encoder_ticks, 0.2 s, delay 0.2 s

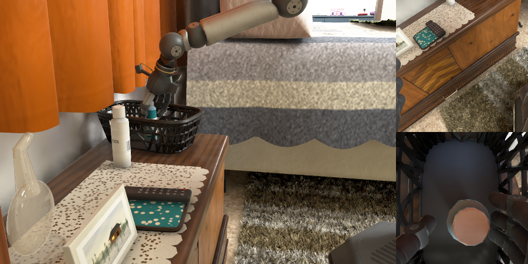R joints 17 34 16 46 -17 -54 137, 501 -706 101, 17 -36 -92, -84 -55 7, 61, tips 0 -39 145, 23 37 146, 0 40 147, -23 37 146. L joints -18 37 -15 122 -47 -15 90, 364 61 254, 34 -77 -55, -92 -17 -35, 126, tips 0 76 145, 23 -74 147, 0 -74 147, -23 -74 147. Torso joints 695. Camera 1036 353 414, -54 -79 -31, -83 56 0
2242,2430,2233,2567,1859,1435,3612,61,0,-39,145,23,37,146,0,40,147,-23,37,146,1838,2469,1878,3442,1519,1875,3067,126,0,76,145,23,-74,147,0,-74,147,-23,-74,147,695

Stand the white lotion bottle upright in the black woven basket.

2214,2435,2264,2661,1803,1365,3656,60,0,-39,145,23,37,146,0,38,147,-23,38,146,1838,2469,1878,3442,1519,1875,3067,126,0,76,145,23,-74,147,0,-74,147,-23,-74,147,696
